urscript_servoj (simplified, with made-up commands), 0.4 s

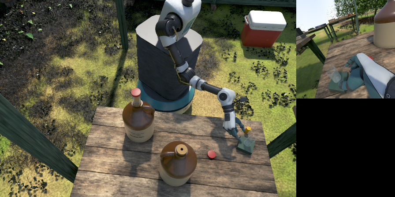R joints 48 1 76 -37 -56 107, 752 -321 102, 79 11 -60, 14 -99 0, 33, tips 15 14 125, 15 80 126, 6 43 74, -10 41 66, -21 39 60. Torso joints 119. Base. Camera 693 -997 1125, -39 42 -82, 75 67 -1
servoj([0.8434, 0.0191, 1.3179, -0.6396, -0.9819, 1.8704])
rq_move(167)
set_thumb([0.015, 0.014, 0.125])
set_index([0.015, 0.080, 0.126])
set_middle([0.006, 0.043, 0.074])
set_ring([-0.010, 0.041, 0.066])
set_little([-0.021, 0.039, 0.060])
set_torso([0.119])
set_base([0.000, 0.000, 0.0000])

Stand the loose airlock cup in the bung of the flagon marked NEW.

servoj([0.8496, 0.0129, 1.2901, -0.6472, -0.9615, 1.8790])
rq_move(166)
set_thumb([0.015, 0.014, 0.124])
set_little([-0.021, 0.039, 0.059])
set_base([0.000, 0.000, 0.0004])
